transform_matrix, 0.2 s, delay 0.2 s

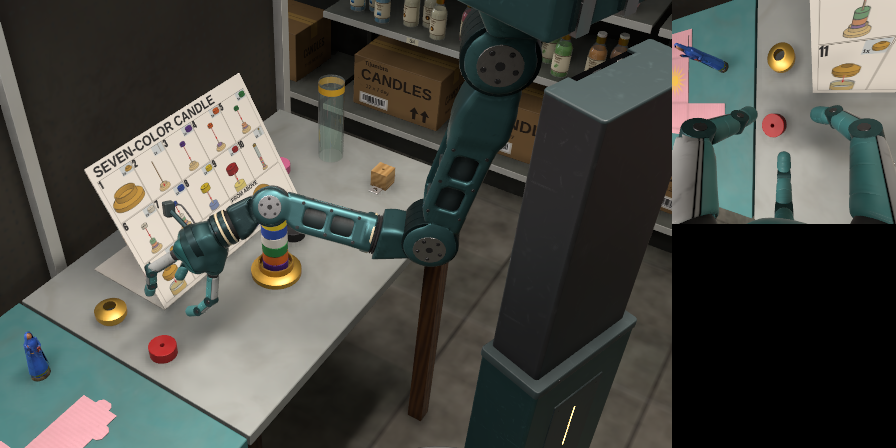R 404 374 112, 31 39 -86, -18 -87 -46, 71, tips 0 -44 153, 38 22 153, -38 22 153. Base. Camera -552 796 1114, 59 -48 -64, -62 -78 1
matrix: 0.934 -0.177 0.311 0.404 -0.296 -0.870 0.394 0.374 0.201 -0.460 -0.865 0.112; gripper: 0.071; thumb: 0.000 -0.044 0.153; index: 0.038 0.022 0.153; middle: -0.038 0.022 0.153
base: 0.000 0.000 0.000

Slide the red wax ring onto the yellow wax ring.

matrix: 0.931 -0.252 0.265 0.389 -0.356 -0.785 0.507 0.432 0.080 -0.567 -0.820 0.068; gripper: 0.072
